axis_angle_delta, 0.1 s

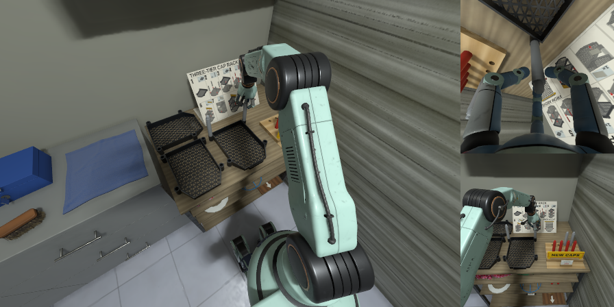R 653 -167 159, 25 -15 -96, 94 26 21, 30, tips 0 -23 147, 20 12 147, -20 11 147. Base. Camera 41 182 691, 53 -22 -82, -39 -92 0

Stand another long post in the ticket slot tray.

position: 0.0 -0.1 2.6; rotation: -0.48 0.34 -0.80 0.1; gripper: 3.5; thumb: 0.0 -0.2 0.0; index: 0.2 0.1 0.0; middle: -0.2 0.2 0.0
